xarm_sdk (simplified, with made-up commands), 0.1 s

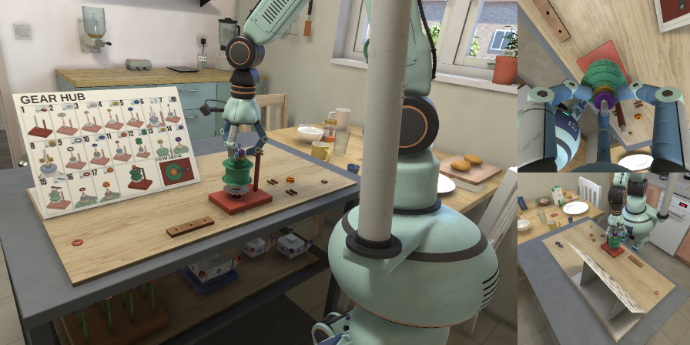R 323 123 153, 1 0 -100, 44 -90 0, 36, tips 0 -26 133, 23 13 132, -23 13 132. Base. Camera -295 715 466, 62 -68 -39, -71 -70 8
arm.set_servo_cartesian([322.7, 123.1, 153.1, 179.8, -0.4, 26.2])
arm.set_gripper_position(216)
arm.move_thumb(0.0, -26.1, 132.7)
arm.move_index(22.8, 12.8, 132.3)
arm.move_middle(-22.6, 12.9, 132.2)
base.move(0.0, 0.0, 0.0)

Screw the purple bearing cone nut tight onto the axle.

arm.set_servo_cartesian([322.6, 123.3, 153.1, 179.1, -0.4, 53.2])
arm.set_gripper_position(214)
arm.move_thumb(0.0, -25.9, 132.2)
arm.move_index(23.0, 12.8, 132.2)
arm.move_middle(-22.7, 12.9, 132.1)
base.move(-0.1, 0.0, 0.0)
